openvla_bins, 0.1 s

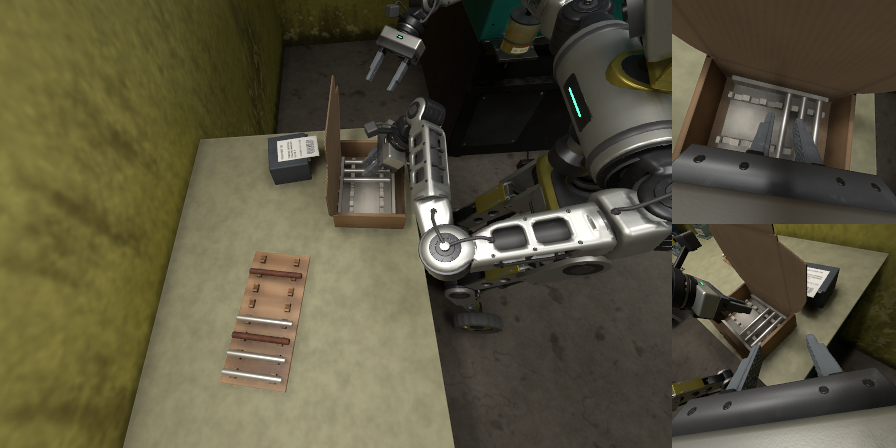R 119 -376 810, -48 83 29, -75 -56 36, 60. L 82 -146 790, -48 36 80, 7 -89 44, 27. Base. Camera 723, -7 -47 -88

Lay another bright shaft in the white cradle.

128 128 128 128 128 128 139 122 141 118 128 128 128 62 128 128 128
